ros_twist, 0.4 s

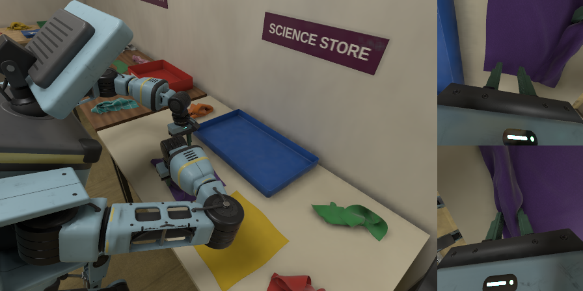R 438 -39 19, 4 26 -97, 99 -13 0, 29. L 570 68 56, -1 -7 -100, -99 11 0, 32. Base. Camera 125 -643 714, 53 58 -62, 75 -66 2

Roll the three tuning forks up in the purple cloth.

right_twist: {linear: {x: 0.000, y: 0.000, z: 0.000}, angular: {x: 0.00, y: 0.00, z: 0.00}}
right_gripper: {position: 0.029}
left_twist: {linear: {x: 0.027, y: 0.003, z: -0.031}, angular: {x: 0.07, y: -0.01, z: 0.00}}
left_gripper: {position: 0.032}
cmd_vel: {linear: {x: 0.000, y: 0.000}, angular: {z: 0.000}}
